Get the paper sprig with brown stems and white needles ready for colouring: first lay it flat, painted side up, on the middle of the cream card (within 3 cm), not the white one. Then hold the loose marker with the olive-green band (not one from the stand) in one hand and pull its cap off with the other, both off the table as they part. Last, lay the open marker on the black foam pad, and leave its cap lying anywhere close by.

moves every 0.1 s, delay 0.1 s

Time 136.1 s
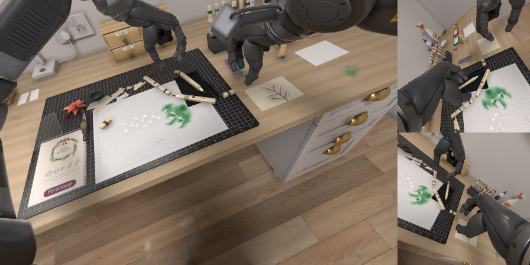C553 R513560330495599515467484593032t515523625i524570625m506571625r490540566l478539559e589524255 L472559350497600503420500440032t515476624i524429626m506430625r490460566l478461559e392541298

hold
hold
hold
hold
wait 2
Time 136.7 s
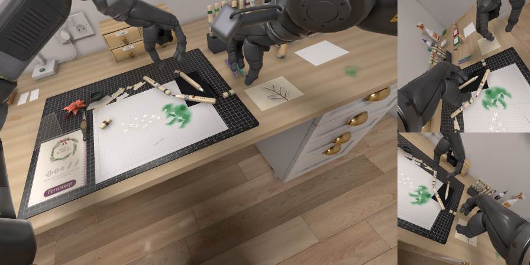C553 R513560330495599515467484593032t515523625i524570625m506571625r490540566l478539559e589524255 L472559350497600503420500440032t515476624i524429626m506430625r490460566l478461559e392541298

hold
hold
hold
hold
hold
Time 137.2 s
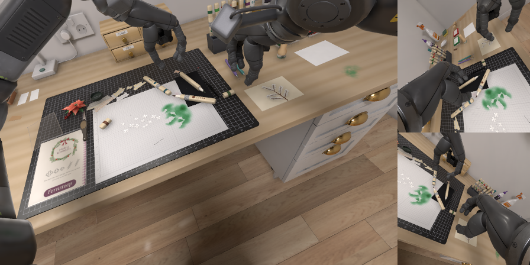C553 R513560330495599515467484593032t515523625i524570625m506571625r490540566l478539559e589524255 L472559350497600503420500440032t515476624i524429626m506430625r490460566l478461559e392541298

hold
hold
hold
hold
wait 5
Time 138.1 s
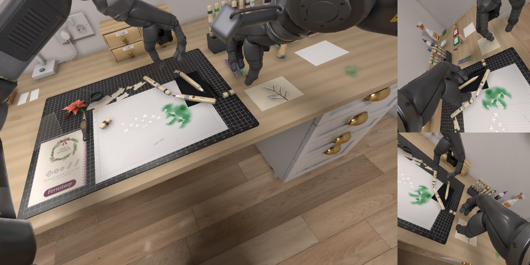C553 R513560330495599515467484593032t515523625i524570625m506571625r490540566l478539559e589524255 L472559350497600503420500440032t515476624i524429626m506430625r490460566l478461559e392541298

hold
hold
hold
hold
hold
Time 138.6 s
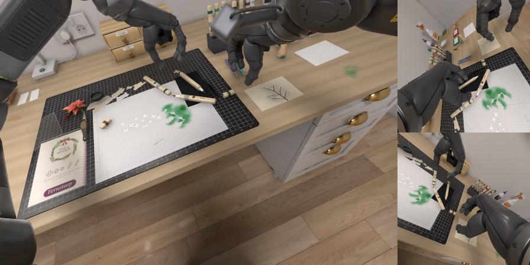C553 R513560330495599515467484593032t515523625i524570625m506571625r490540566l478539559e589524255 L472559350497600503420500440032t515476624i524429626m506430625r490460566l478461559e392541298

hold
hold
hold
hold
